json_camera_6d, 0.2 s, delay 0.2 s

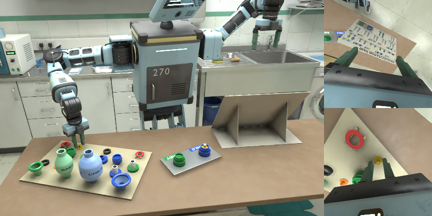R -407 177 1183, 1 90 44, 68 -33 66, 27. L 490 -297 1145, 1 90 44, 95 -14 27, 110. Base. Camera 700, -1 -90 -43
{"right": {"position": [-0.407, 0.177, 1.183], "rotation": [-0.733, -0.290, 0.615, 0.680, -0.327, 0.656], "gripper": 0.027}, "left": {"position": [0.490, -0.297, 1.145], "rotation": [-0.301, -0.414, 0.859, 0.953, -0.142, 0.266], "gripper": 0.110}, "base": [0.000, 0.000, 0.000]}

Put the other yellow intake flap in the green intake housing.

{"right": {"position": [-0.407, 0.178, 1.184], "rotation": [-0.733, -0.290, 0.615, 0.680, -0.327, 0.656], "gripper": 0.027}, "left": {"position": [0.490, -0.297, 1.145], "rotation": [-0.301, -0.413, 0.859, 0.953, -0.142, 0.266], "gripper": 0.110}, "base": [0.000, 0.000, 0.000]}
